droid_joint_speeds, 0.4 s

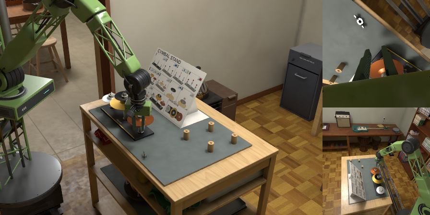R joints 10 41 101 1 38 68, 855 -132 866, -1 1 -100, -98 -21 0, 29. Torso joints 573. Base. Camera 1407 -1446 1805, -28 82 -50, 95 32 0

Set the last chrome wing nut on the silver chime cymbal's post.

[0.12, 0.25, -0.27, -0.03, 0.01, -0.66, 0.73, 0.000, 0.000, 0.000, 0.000]
